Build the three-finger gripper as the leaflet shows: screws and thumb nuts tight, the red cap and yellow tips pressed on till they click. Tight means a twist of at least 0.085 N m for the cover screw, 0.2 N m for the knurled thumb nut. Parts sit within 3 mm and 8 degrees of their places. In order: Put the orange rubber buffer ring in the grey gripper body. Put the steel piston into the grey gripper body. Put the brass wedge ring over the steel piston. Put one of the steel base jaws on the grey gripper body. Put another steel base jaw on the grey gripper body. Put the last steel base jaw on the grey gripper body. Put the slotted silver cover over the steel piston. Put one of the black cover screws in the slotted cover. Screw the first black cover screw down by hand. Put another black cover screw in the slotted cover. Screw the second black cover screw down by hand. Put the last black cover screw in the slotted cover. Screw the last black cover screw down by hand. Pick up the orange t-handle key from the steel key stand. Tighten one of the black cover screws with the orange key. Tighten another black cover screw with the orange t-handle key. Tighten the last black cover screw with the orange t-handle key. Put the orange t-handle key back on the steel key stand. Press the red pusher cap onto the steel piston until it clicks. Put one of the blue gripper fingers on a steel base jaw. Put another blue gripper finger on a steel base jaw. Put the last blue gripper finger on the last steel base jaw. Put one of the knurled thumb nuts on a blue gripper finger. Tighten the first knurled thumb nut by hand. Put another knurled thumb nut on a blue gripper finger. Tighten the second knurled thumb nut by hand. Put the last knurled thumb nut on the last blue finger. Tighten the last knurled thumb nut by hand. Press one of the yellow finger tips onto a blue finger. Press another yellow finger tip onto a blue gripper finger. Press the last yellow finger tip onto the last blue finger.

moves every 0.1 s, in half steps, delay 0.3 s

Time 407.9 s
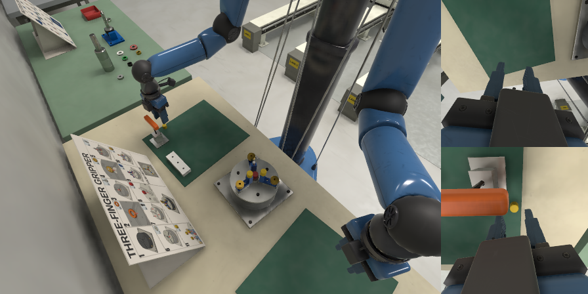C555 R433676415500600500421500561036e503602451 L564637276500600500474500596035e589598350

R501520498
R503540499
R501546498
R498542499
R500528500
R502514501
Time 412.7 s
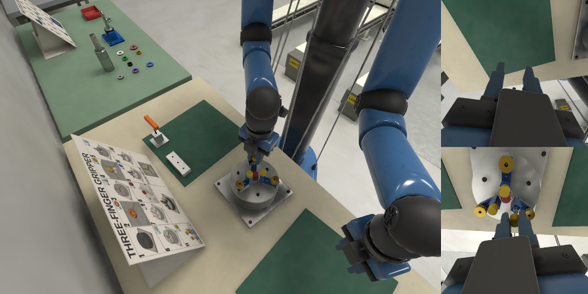C555 R522649347500600501421500561017e525599426 L564637276500600500474500596035e589598350

R500500500
hold
hold
hold
hold
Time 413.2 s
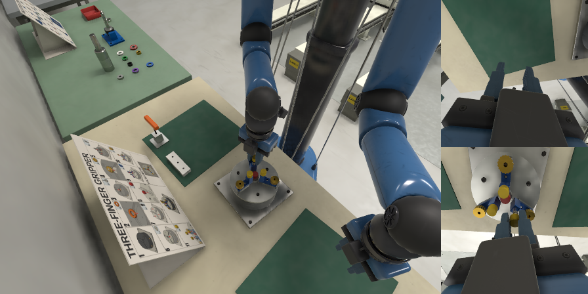C555 R521650347500600500421500561017e525599427 L564637276500600500474500596035e589598350

R500510500
R497520501
R497518501
R498512499
R500512500
R500514500
R500516500
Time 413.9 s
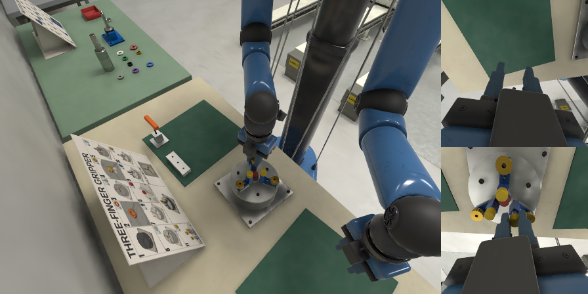C555 R521653347500600500421500561017e525599427 L564637276500600500474500596035e589598350

R500518500
R499520502
R499522502
R499518502500500500500
hold
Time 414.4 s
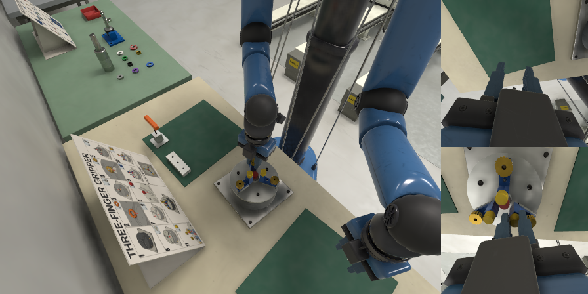C555 R521656347500600500421500561017e525599427 L564637277500600500474500596035e589598350

hold
R499510502
R499502502
R499498502
R502496501
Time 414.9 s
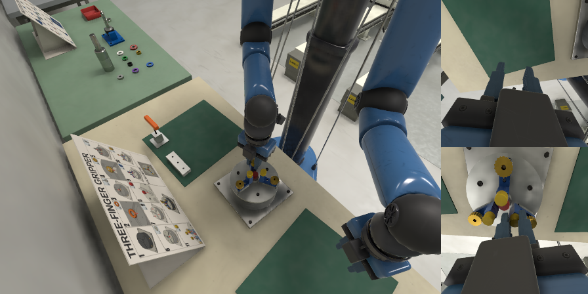C555 R521656347500600500421500561017e525599427 L564637277500600500474500596035e589598350

hold
hold
hold
hold
R500498500
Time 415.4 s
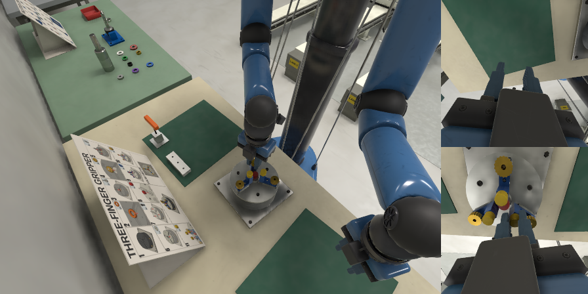C555 R521656347500600500421500561017e525599427 L564637276500600500474500596035e589598350

R500500500500500500515
R500500500500500500509
hold
hold
hold
R499500502
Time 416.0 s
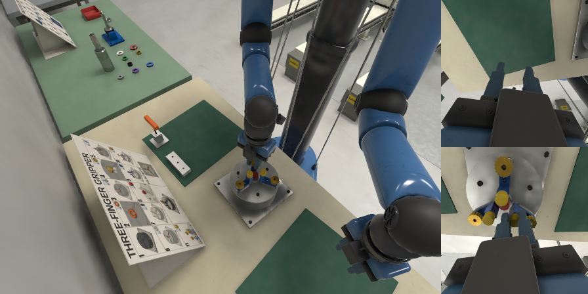C555 R521656347500600500421500561017e525599427 L564637276500600500474500596035e589598350

R499496502
R499478502
R497460501
R479448505
R456444510500500500534
R430452517
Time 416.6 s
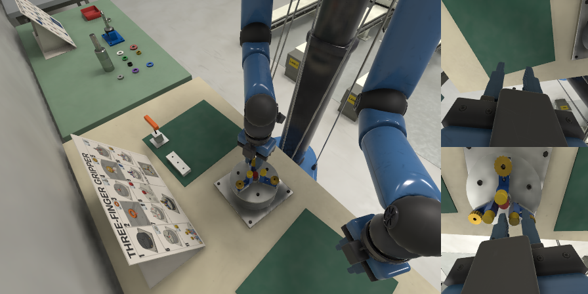C555 R521654347500600500421500561026e525599427 L564637276500600500474500596035e589598350

R409460523
R400464524
R401464522
R403466522
R409474523
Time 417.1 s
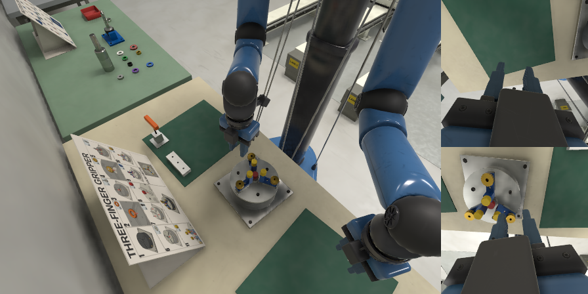C555 R506641351500600500421500561036e520599428 L564637276500600500474500596035e589598350

R434500517501500503500
R463522508
R484520503
hold
hold
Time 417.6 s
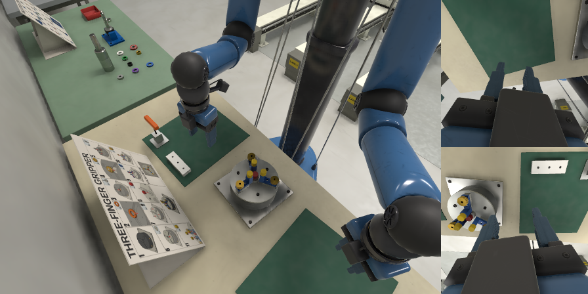C555 R482634357500600500421500561060e512598427 L564637276500600500474500596035e589598350

hold
hold
hold
hold
hold
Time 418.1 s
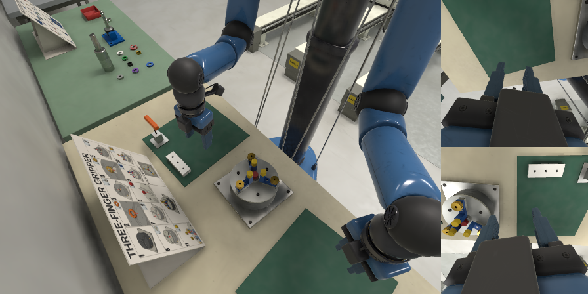C555 R480637357500600500421499561060e511598428 L564637276500600500474500596035e589598350

hold
hold
hold
hold
hold
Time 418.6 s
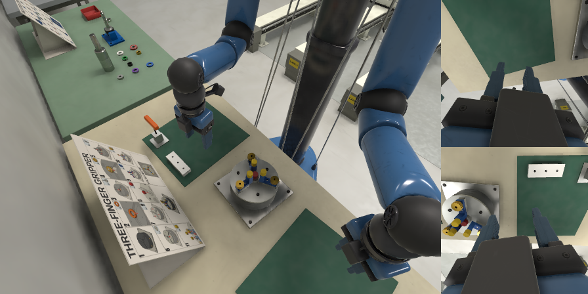C555 R480637357500600500421499561060e511598428 L564637276500600500474500596035e589598350

hold
hold
hold
hold
hold
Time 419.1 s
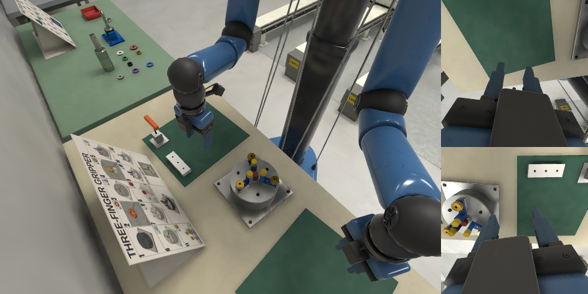C555 R480637357500600500421499561060e511598428 L564637276500600500474500596035e589598350

done
